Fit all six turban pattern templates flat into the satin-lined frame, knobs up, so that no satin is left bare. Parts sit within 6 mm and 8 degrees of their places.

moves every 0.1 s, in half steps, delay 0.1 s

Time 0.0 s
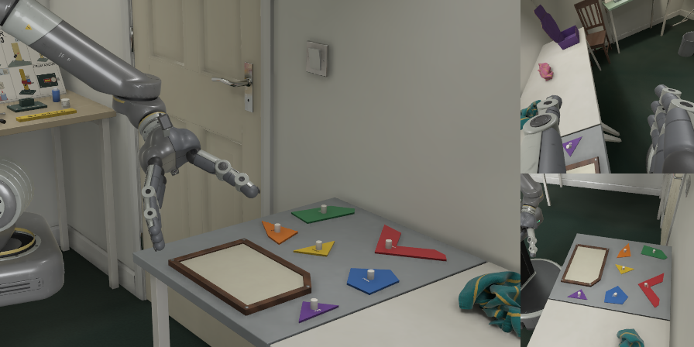C519 R476639599546558433411532468153t500408676i530590678m500590678r470590678e360547635

hold
Ri500503499r500503499
Ri500513494r500513494
Ri500520490r500520490
Ri500527483r500527483
Ri500521485r500521485
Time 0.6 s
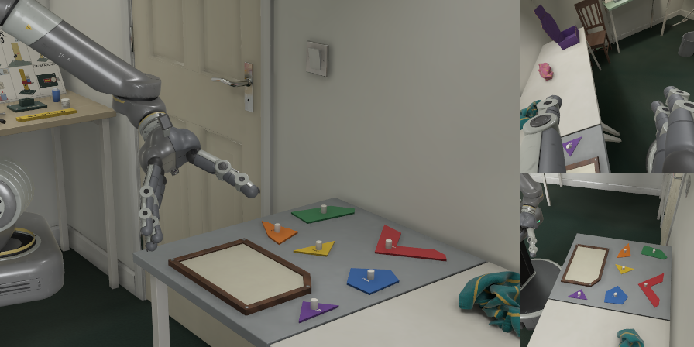C519 R476639599546558433411532468153t500408676i530606671m500590678r470606671e360547635

Ri500513490r500513490
Ri500507494r500507494
hold
Rt500501500i500501499m500499500r500501499
R500500500512514483500t500509500m500491500
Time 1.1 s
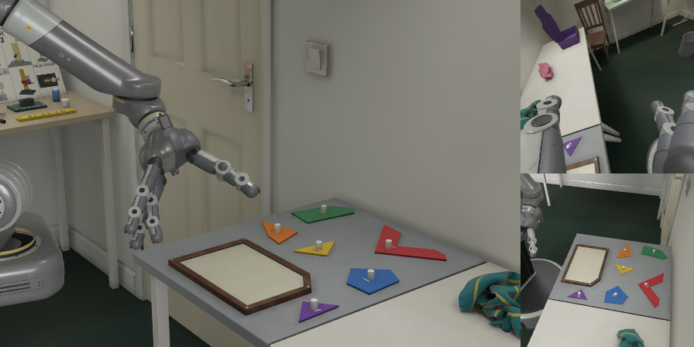C519 R476639599546558433411532468153t500407676i530624657m500590678r470624657e360547635

R500500500530538456500t500512500m500488500
R500500500540554438500t500511499m500489499
R500500500543556435500t500509499m500490499
R500500500543556435500t500507500m500489500
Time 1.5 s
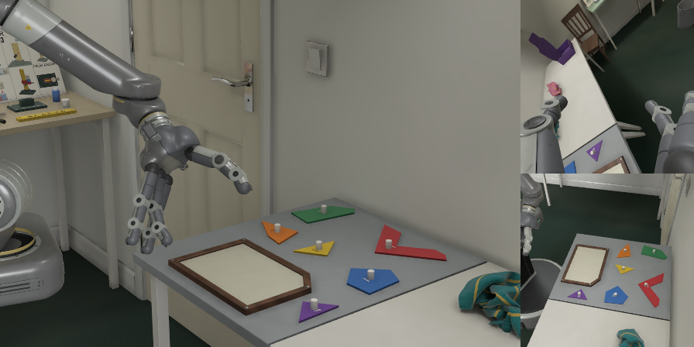C519 R476639599546558433420560498136t500419676i530625657m500578678r470625657e360547635

R499500499543556435500t500507500m500488500
R500500500543556435500t500507500m500488500
R500500500543556435500t500507500m500488500
R500500500543556435500t500508500m500488500
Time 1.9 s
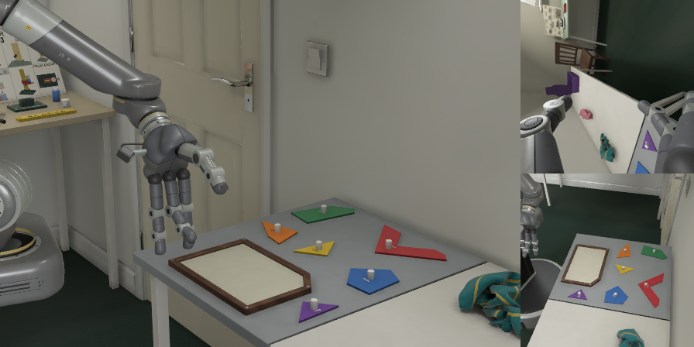C519 R476639599546558433467581548113t500427676i530625657m500563678r470625657e360547635

R509504516537540452500t500508499m500488500
R520508536531520474500t500509499m500488500
R528512548529510487500t500509500m500488500
R531512553530510488500t500510500m500488500
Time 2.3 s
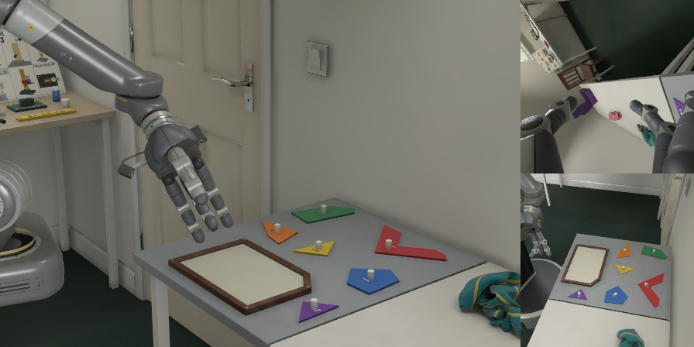C519 R478640603546561436514567573090t500436676i530625657m500549678r470625657e362547635

R532514555530512488500t500510500m500488500
R532514555532512490500t500510500m500488500
R533514556532512490500t500511500m500488500
R532512555532512490500t500512500m500488500
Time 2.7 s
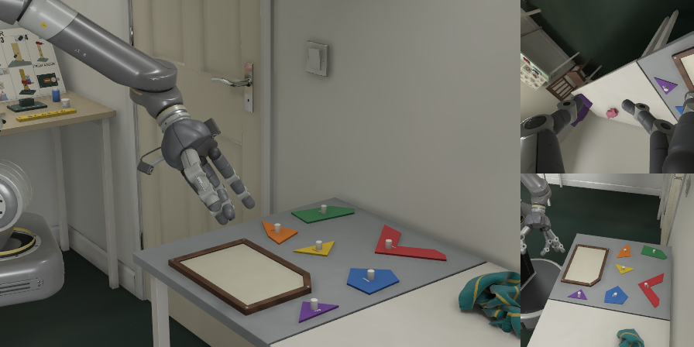C519 R485643615547571447526546585064t500447676i530625657m500534678r470625657e368546634

R532512555533512491500t500512500m500495500
R531514553531512493500t500512500m500495500
R531514553531514493500t500512500m500497500
R531514553533516494500t500512500m500497500
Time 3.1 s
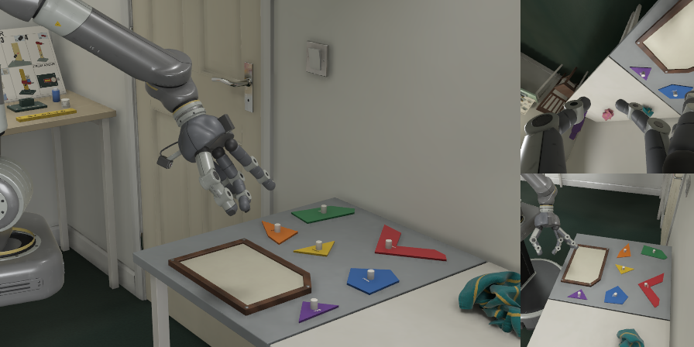C519 R491646628547579460538523590041t500460676i530625657m500524678r470625657e374546634

R532514555531516495500t500512500
R532514555531516495500t500503499i500499501m500493498r500499501
R532514555531516495500t500502500i500499500m500499500r500499500
R531514553531516498500t500503499m500497499
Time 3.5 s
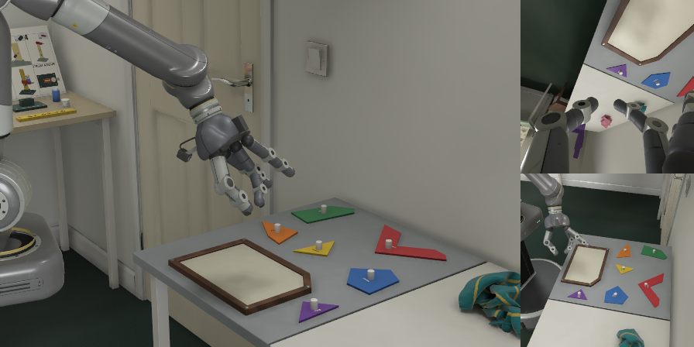C519 R498649641545585473550500587025t500473676i530625657m500520678r470625657e382546635

R531514553531516498500t500510497i500496504m500489496r500496504
R533514554531516501500t500504500i500502499m500502500r500502499
R532514555531516501500t500503499i500499501m500498499r500499501
R532514555531518501500t500499502i500502498m500508503r500502498
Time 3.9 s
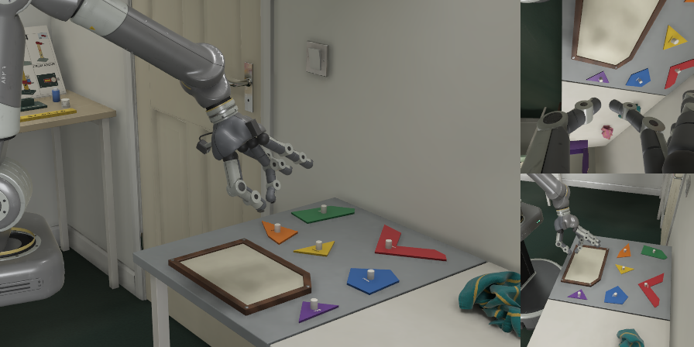C519 R505653653543589488561481577012t500478674i530623658m500513675r470623658e391547635

R531514553530518502500
R531514553531518504500t500499501
R532516555530518505500
R532516555530518505500
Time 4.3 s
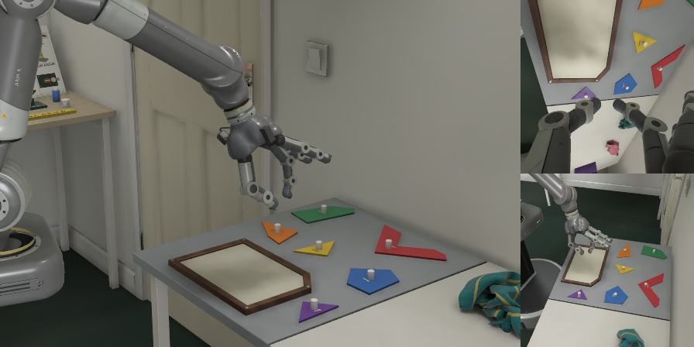C519 R512656666540592502572467561021t500477676i530625657m500521678r470625657e400548636

R532516555531518507500
R531516553529518508500
R532518552528518510500
R532520552529518511500
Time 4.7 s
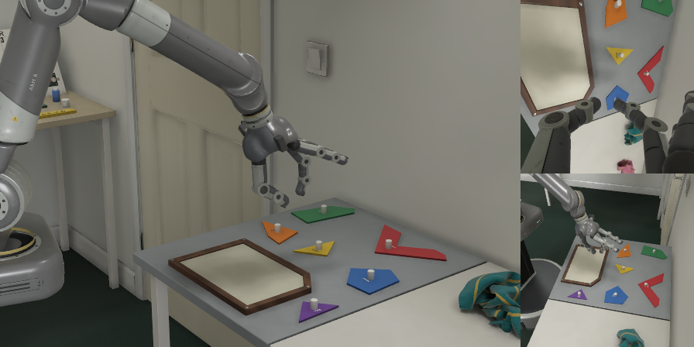C519 R519659678536592517582460542021t500477676i530625657m500521678r470625657e411552637

R531522553529518511500
R529524552529518511500
R531526551528518512500
R529530549528518515500
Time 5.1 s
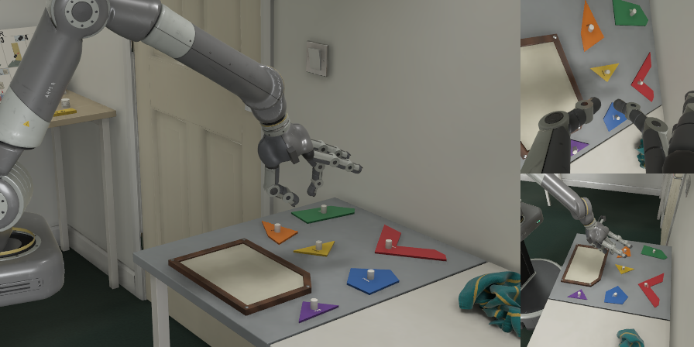C519 R526664691531590531590462521021t500477676i530625657m500521678r470625657e423557637

R528536548526518517500e560536485
R525540545526518517500e559540484
R524544538526518517500
R520548533526516517500
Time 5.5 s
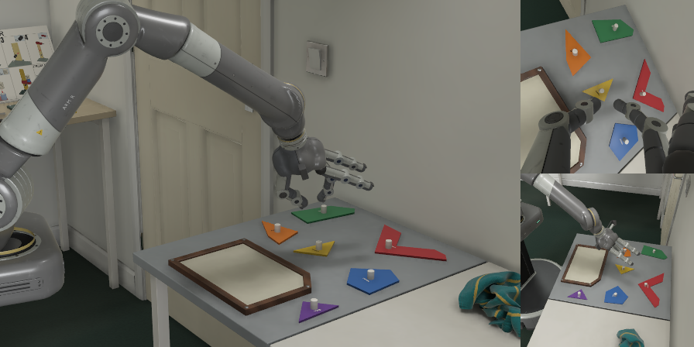C519 R532672702525586544596472501021t500477676i530625657m500521678r470625657e436565635

R515550522522514515500
R510548510518512513500
R503540506514508509500
R500534500508504506500
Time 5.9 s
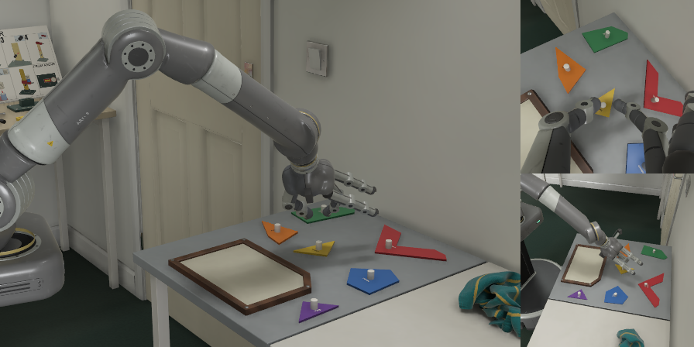C519 R535682707520581555598485487021t500477676i530625657m500521678r470625657e446574632

R497520500504502504500
R500506500
R500500500
hold
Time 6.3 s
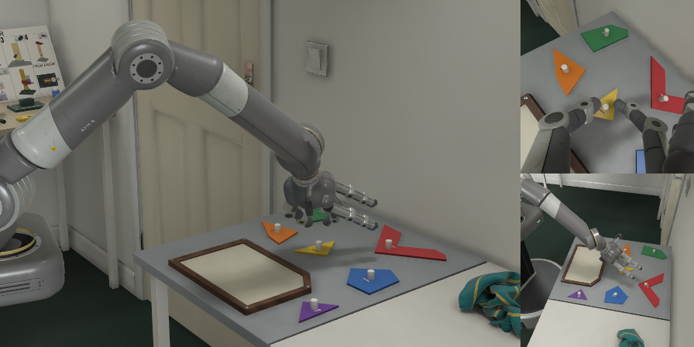C519 R535687708518579558598489484021t500477676i530625657m500521678r470625657e449577630

R500502500
R501518499
R506536500
R506546500
R503542500
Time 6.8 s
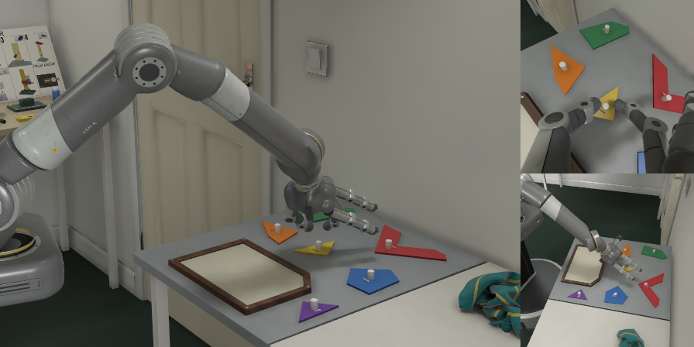C519 R536691708518579558598489484021t500477676i530625657m500521678r470625657e451579630

R500534500
R499526499
R499518499
R500510500t500502500m500497500
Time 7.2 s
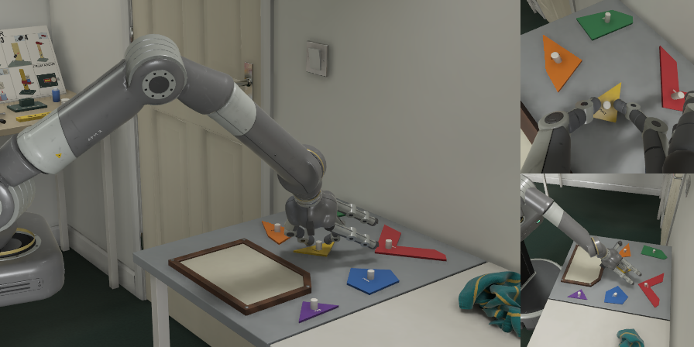C519 R536699708518579558598489484021t500477676i530625657m500521678r470625657e455584629

Rt500504500m500494500
R500508500
Rt500504501m500499500
hold
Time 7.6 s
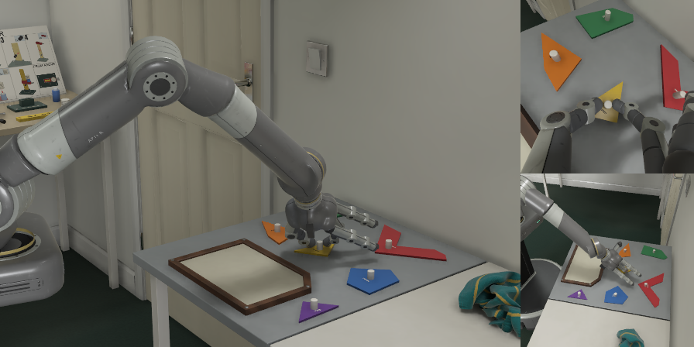C519 R536700707518579558598489484014t500481675i530625657m500518679r470625657e455584629

Rt500504500
Rt500505500
Rt500502499m500494498
Rt500508496i500495504m500480492r500495504
Rt500516493i500493506m500468485r500493506
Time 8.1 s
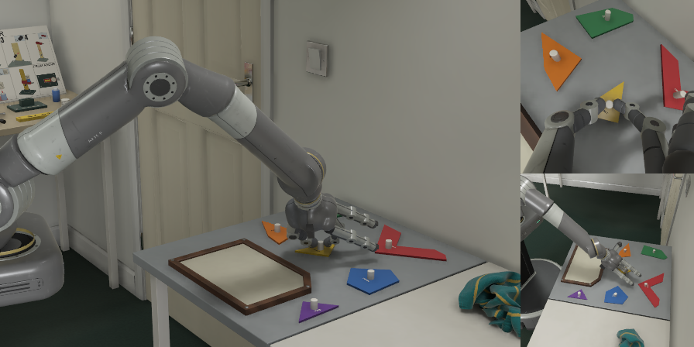C519 R536700707518579558598489484011t500485675i530625657m500519679r470625657e455585629

R499488501t500520490i500493506m500464481r500493506
R499464501i500492506r500492506
R494446500499510499500t500516493i500492506m500471486r500492506
R489442494499520499500t500511496i500492506m500479492r500492506
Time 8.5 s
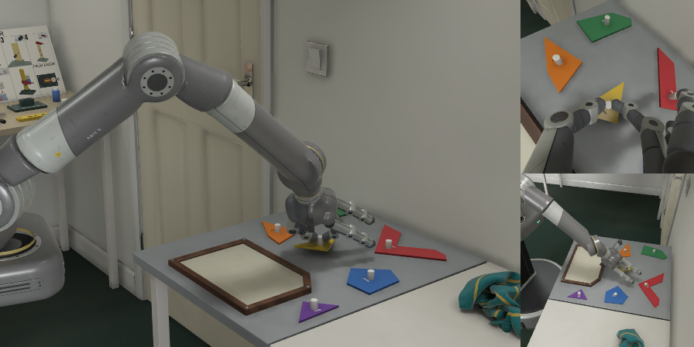C519 R536695707519579558598489483008t500485675i530615665m500517678r470615665e454582629

R485452492500528500500t500510496i500492505m500481492r500492505
R483468491500534500500t500513495i500492505m500477490r500492505
R478480491500538500500t500515493i500492505m500473487r500492505
R474484489500538500500t500517492i500492505m500470485r500492505
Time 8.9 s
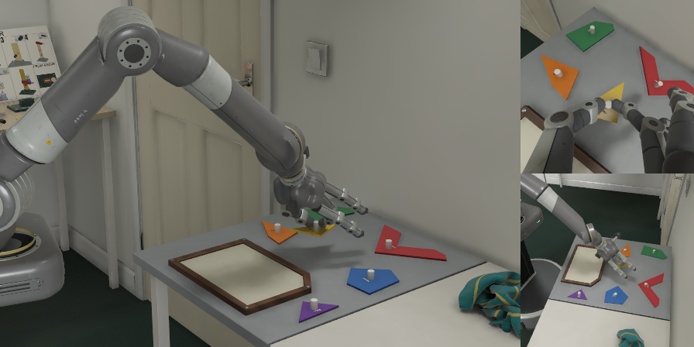C519 R533686706532579552591489461009t500485675i530605671m500517678r470605671e444571632

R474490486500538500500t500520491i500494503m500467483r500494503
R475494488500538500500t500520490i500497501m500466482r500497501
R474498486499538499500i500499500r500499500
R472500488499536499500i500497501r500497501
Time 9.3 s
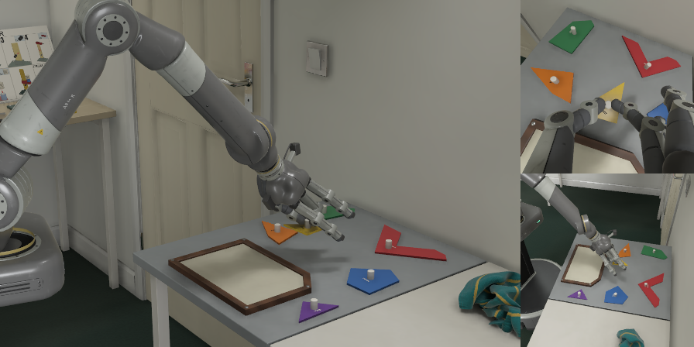C519 R527684702546579541576489436008t500485675i530598675m500516678r470598675e433563637

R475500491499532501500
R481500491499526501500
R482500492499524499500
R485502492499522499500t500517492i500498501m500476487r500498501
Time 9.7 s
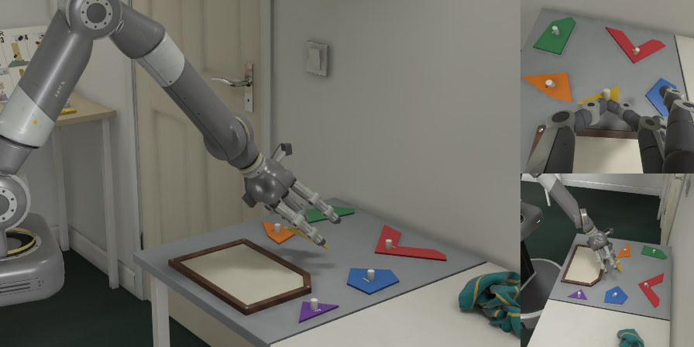C519 R523684700554579529559489420000t500490673i530596676m500507674r470596676e424559648

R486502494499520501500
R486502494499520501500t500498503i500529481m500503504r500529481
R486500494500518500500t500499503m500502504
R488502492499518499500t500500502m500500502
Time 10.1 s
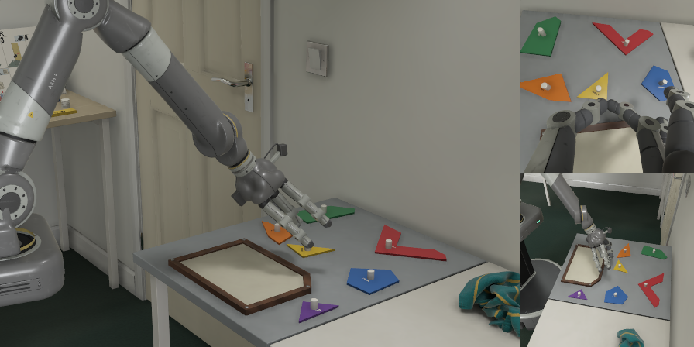C519 R519684698558579520546489412000t500489675i530611668m500509677r470611668e416558659

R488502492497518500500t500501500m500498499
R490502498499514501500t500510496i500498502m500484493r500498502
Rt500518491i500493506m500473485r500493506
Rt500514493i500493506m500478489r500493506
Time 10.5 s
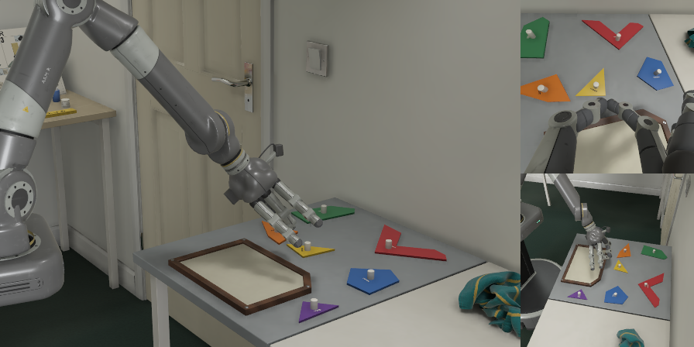C519 R517684697559579513535489407000t500489675i530622659m500507677r470622659e409559671

Rt500507496i500492506m500488494r500492506
Rt500501499i500492506m500497499r500492506
R507500504500498500500t500499500i500495504m500500499r500495504
R518502516500496500500t500494500i500503498m500506500r500503498
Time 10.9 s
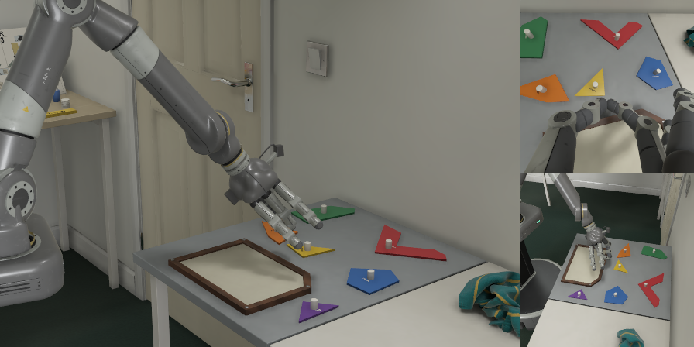C519 R517684697559579513536489407000t500488675i530613667m500508677r470613667e408559672

R527506526500492500500t500489500i500510492m500512501r500510492
R534510534500488500500t500488500i500512490m500513501r500508493
R537512531500488500500i500508493r500508493
R530514529500488500500
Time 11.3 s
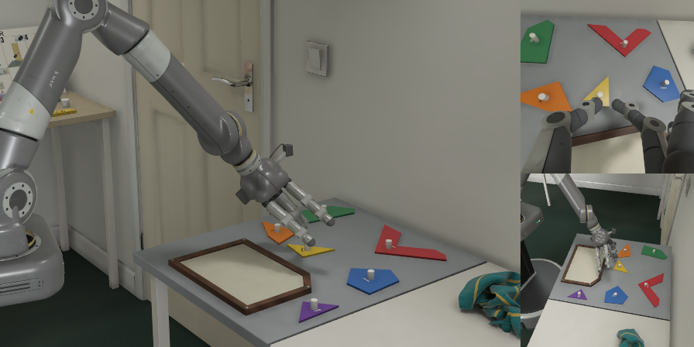C519 R524686703558580517542489410018t500478675i530622659m500520678r470620661e413562673

R522512523500490500500m500501500
R516510515i500501499
R510506510t500501500
R504502507m500499500
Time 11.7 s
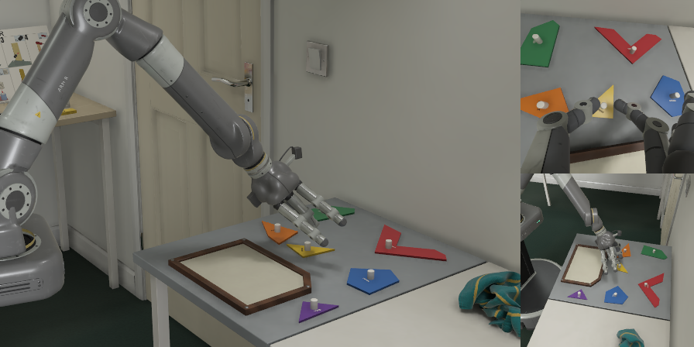C519 R528689707557580520547488412024t500475675i530624657m500522678r470624657e420565673

hold
hold
hold
R499526499
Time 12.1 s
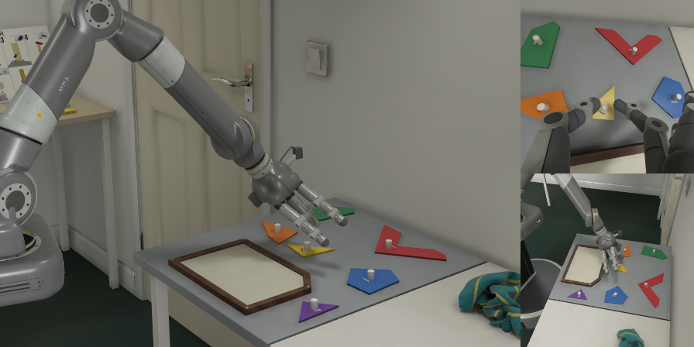C519 R529689708557580520546489412022t500476675i530625657m500521678r470624657e420566674

R497550497
R499550496
R499534499
R499520501
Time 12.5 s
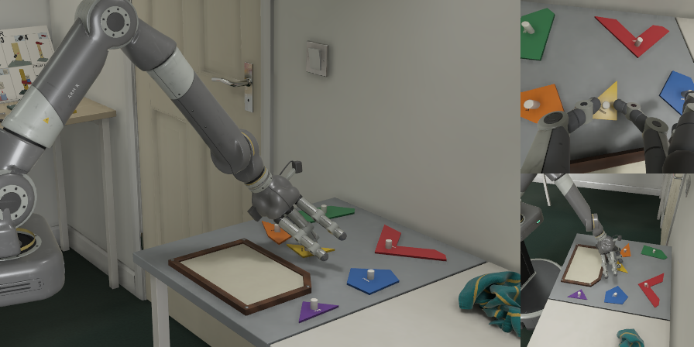C519 R528698707557580520546488412022t500476675i530625657m500521678r470624657e428568669

R500512500t500503500m500496500
Rm500495500
R501504499t500503501m500495500
R501506499500500500500t500503501m500499500
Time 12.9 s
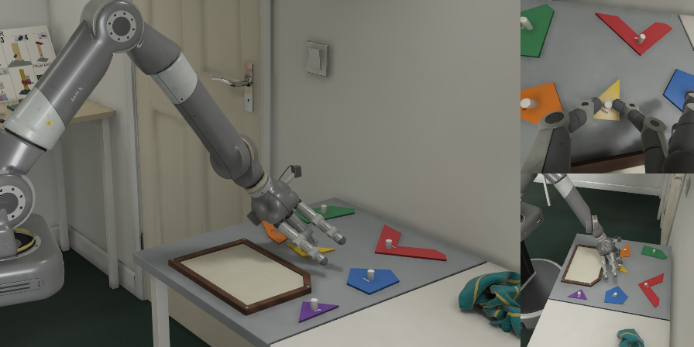C519 R528700708557579520546489412017t500479675i530625657m500518678r470624657e431569666

Rt500504501
Rt500504500
Rt500505500
Rt500501500
